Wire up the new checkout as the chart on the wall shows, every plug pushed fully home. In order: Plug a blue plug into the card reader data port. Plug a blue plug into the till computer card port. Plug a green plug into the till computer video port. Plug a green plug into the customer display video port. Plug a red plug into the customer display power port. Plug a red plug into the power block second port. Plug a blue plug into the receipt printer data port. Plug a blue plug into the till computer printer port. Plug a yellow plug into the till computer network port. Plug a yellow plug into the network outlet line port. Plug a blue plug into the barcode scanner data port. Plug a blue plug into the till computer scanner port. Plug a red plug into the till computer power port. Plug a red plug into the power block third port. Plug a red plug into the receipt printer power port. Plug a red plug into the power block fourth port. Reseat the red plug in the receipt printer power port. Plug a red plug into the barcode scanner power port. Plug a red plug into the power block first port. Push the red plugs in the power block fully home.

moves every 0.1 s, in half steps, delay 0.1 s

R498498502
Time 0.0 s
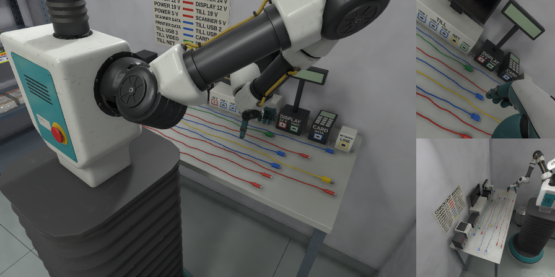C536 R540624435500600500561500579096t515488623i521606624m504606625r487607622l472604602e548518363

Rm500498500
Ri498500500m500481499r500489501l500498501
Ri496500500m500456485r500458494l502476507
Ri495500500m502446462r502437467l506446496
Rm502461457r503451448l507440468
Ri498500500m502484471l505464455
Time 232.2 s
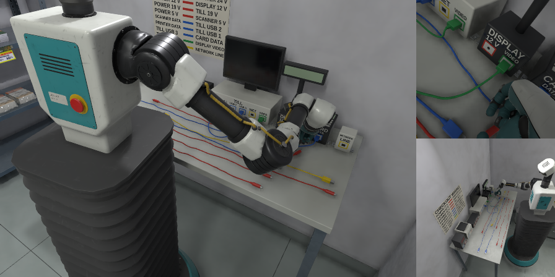C536 R588668467475596488536520591013t517527606i517567608m507543574r490540566l478539560e540612390

R489488494488584486500
R489488492495588483500
R488488490501590482500
R486488489509590481500
R486488489518586481500
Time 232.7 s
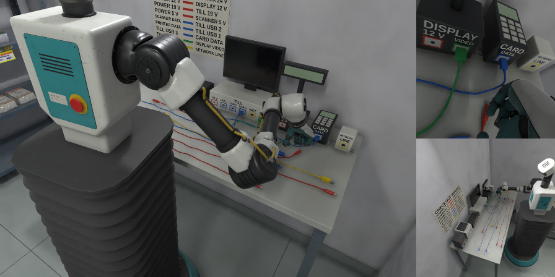C536 R586665465483599500591515539013t517527606i517567608m507543574r490540566l478539560e532620385

R486490487525580482500
R488490488529570485500
R488492488533560488500
R490494490535548488500
R489496492539538489500
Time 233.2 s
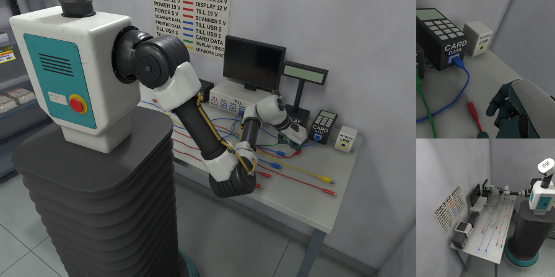C536 R584663463508595532597500476013t517527606i517567608m507543574r490540566l478539560e518629383

R493496495532528489500
R494498497517514493500
hold
R498498502500500500500
hold
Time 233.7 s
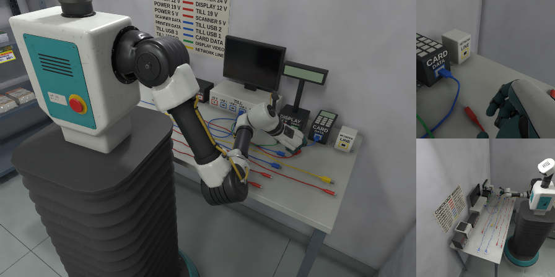C536 R583662463517588544593500464013t517527606i517567608m507543574r490540566l478539560e515630379

R500498502500502500500
R509506506500514500500
R517516509500528500500
R520522512500538500500
R522524514500540500500
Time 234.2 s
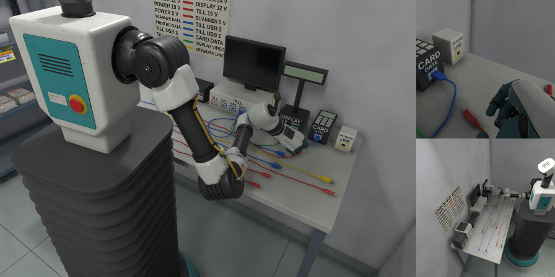C536 R587665464524588541586500449013t517527606i517567608m507543574r490540566l478539560e512634388

R522524514500540500500
R522524512500540500500
R523524510500538500500
R521524510498534500500
R515526509498524500500
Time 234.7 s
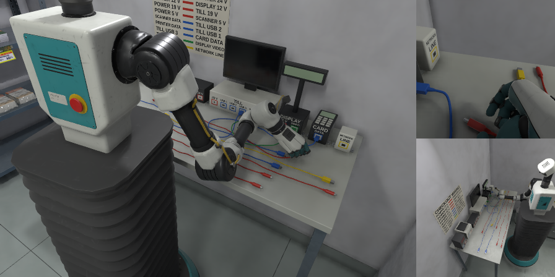C536 R593673466536588530564500423013t517527606i517567608m507543574r490540566l478539560e511635407

R507524507t500504500i500496500
R504516503t500505500i501495500
R500506500i501495500
R498500500i501495500
Rt500501500i500495500
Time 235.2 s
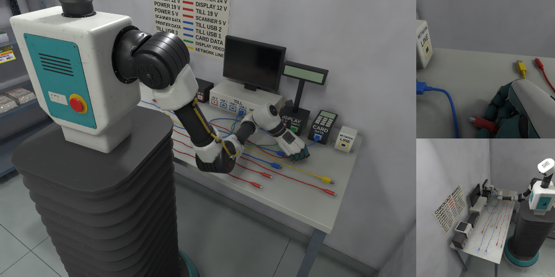C536 R595677467537588528560500420005t518532606i518561608m507543574r490540566l478539560e510635412

R498498500t500502500i500495500
Rt500503500i500495500
Rt500502500i500501500
Rt500503498i501496497r500500499l501500499
Rt501508495i502491494m500500497r500500497l501500497
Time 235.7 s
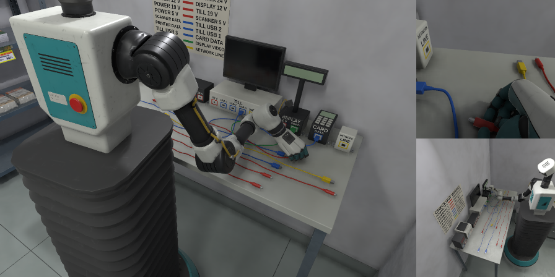C536 R595677467537588528561500420001t518534606i518558608m507543574r490540566l478539560e510635411

Rt501510495i502489494
Rt501506497i501493497m500500497r500500497l501501497
Rt501503498i501496498m500500497r500500497l501501497
Rm500500497r500500497
Rm500500497r500500497l500500498
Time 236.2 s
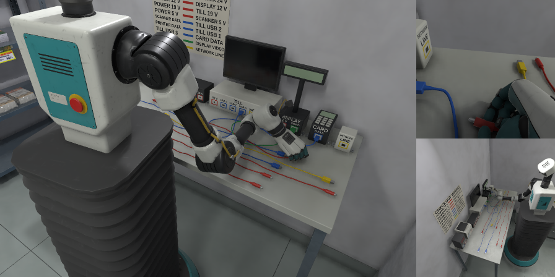C536 R595677467537588528561500420000t518535605i519556607m507543569r490540561l479540555e510635411

Rm500500497r500501497l500500498
R498488500
R498468500t500503499m500500497r500501498l500501498
R493450507500498498500
R480440519500492500500t500505498i501493497m500501498r499501499
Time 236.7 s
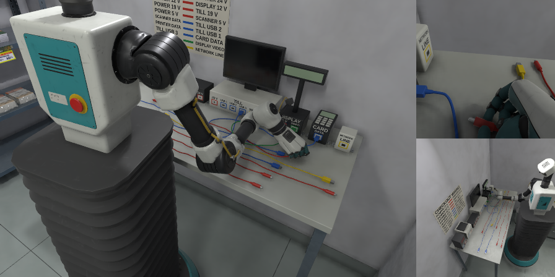C536 R594672468537588528561500421000t518535606i519556607m507543564r491541557l479541552e511634411

R467440535500484500500
R457440549500476500500m500501499r499501499l500501499
R449452558500474500500
R444474561500474500500
R447500560500474500500
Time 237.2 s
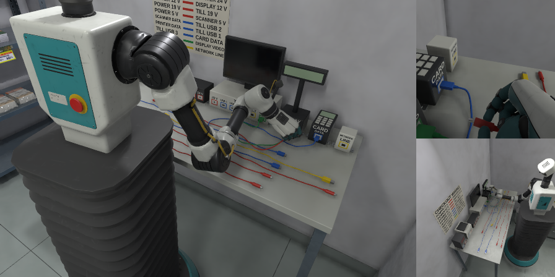C536 R585660479532588534573500432001t518535606i519556607m507545563r490542556l478542551e507636414

R449518558500476500500
R459520546500480500500
R475510524
R493500507502496498500
R498498500
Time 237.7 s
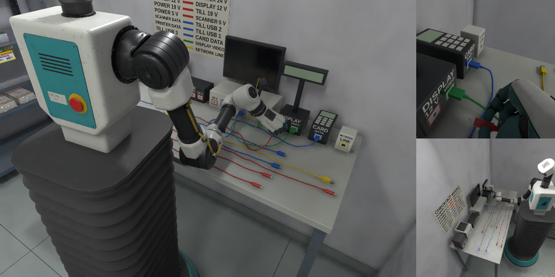C536 R576664490526588539583500444001t518535606i519556608m507545563r490542556l478542551e498637419

hold
hold
hold
hold
hold
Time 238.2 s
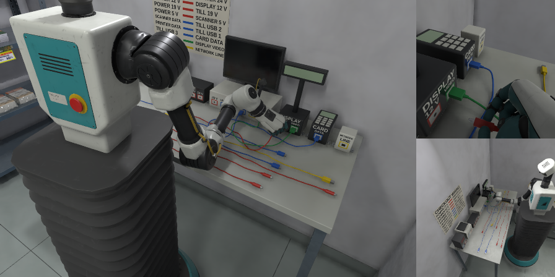C536 R576664490526588539583500444001t518535606i519556608m507545563r490542556l478542551e498638419

hold
hold
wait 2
R513510521498502502500
R525524541498504502500
R530528550498504502500
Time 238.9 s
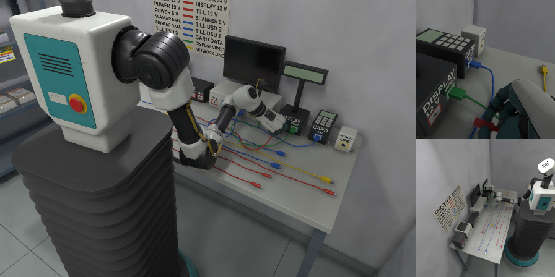C536 R577665491526588539583500444001t518535606i519556608m507545563r490542556l478542551e499637421

R523524541t500507497i501493496r500501500
R517514529t501509496i502491495
R513506521500500500500t501510495i502490494
R506500511t501509496i501491495
Rt501506497i501494497
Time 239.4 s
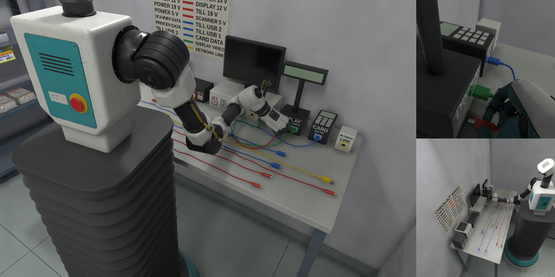C536 R583671501526589537582500443000t518535606i519556607m507545563r490543556l478542551e503631432

hold
hold
hold
hold
hold
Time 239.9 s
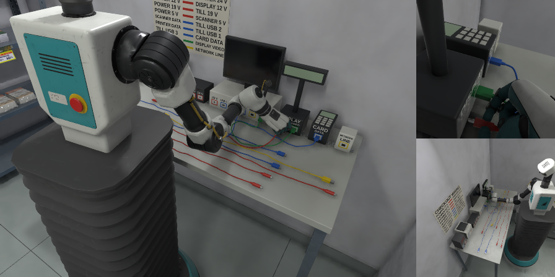C536 R584671501526589537582500443001t518535606i519556608m507545563r490543556l478542551e503631432

R496494497
hold
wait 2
R500496500498504502500
R502496502495506503500
R501496506
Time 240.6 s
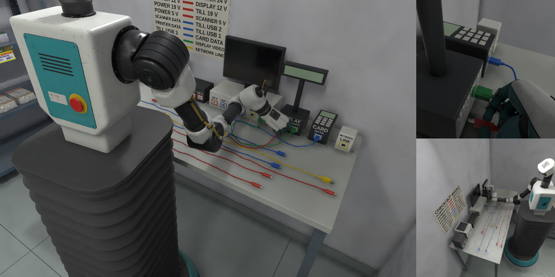C536 R584671501526590536581500441001t518535606i519556608m507545563r490543556l478542551e503631433

R501496506498502502500
R501496506
R503494507
R501496504
Rt502507497i501493496
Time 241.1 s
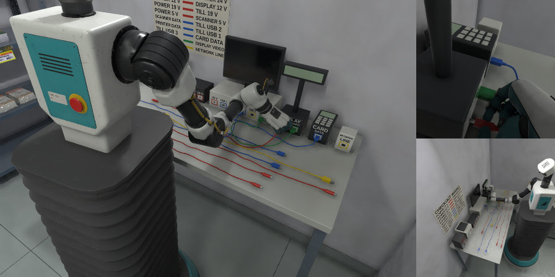C536 R585671502525591534580500440001t517535606i519556608m507545563r490543556l478542551e504629436

Rt502509496i501491495
Rt502510495i501490494
Rt503511494i502489493
Rt504517491i504484490
R500496502500504500500t504518490i504484489
R501496504500506500500i504483489
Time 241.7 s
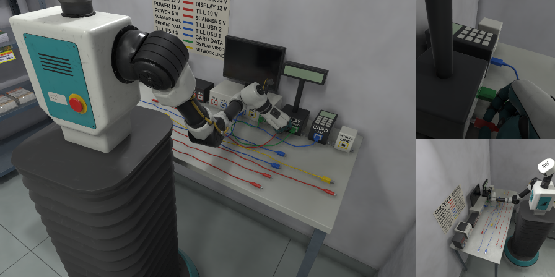C536 R584671502525591534580500440000t517535606i519556608m507545563r490543556l478542551e504629436

R501496506500506500500
R503494507500506500500
R506492509
R506490511
R506490511
